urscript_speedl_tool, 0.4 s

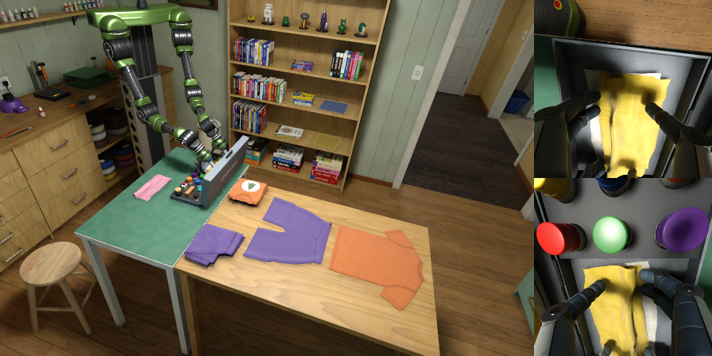R -278 1066 1494, 17 98 -5, -94 17 30, 45, tips 0 -32 146, 12 30 147, -12 31 146. L -228 1062 1632, 0 100 0, 94 0 -33, 61, tips 0 40 146, 12 -38 146, -12 -39 147. Base. Camera 1895, 3 58 81, 100 -6 0

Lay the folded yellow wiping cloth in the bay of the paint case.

speedl(in_tool([-0.001, -0.002, -0.022, 0.00, 0.00, 0.00]), a=5) # right
rq_move(160) # right
set_thumb([0.000, 0.000, 0.000]) # right
set_index([0.000, 0.000, 0.000]) # right
set_middle([0.000, 0.000, 0.000]) # right
speedl(in_tool([0.011, -0.008, -0.016, 0.00, 0.00, 0.00]), a=5) # left
rq_move(193) # left
set_thumb([0.000, -0.042, 0.000]) # left
set_index([0.000, 0.041, 0.000]) # left
set_middle([0.000, 0.040, 0.001]) # left
set_base([0.000, 0.000, 0.000])
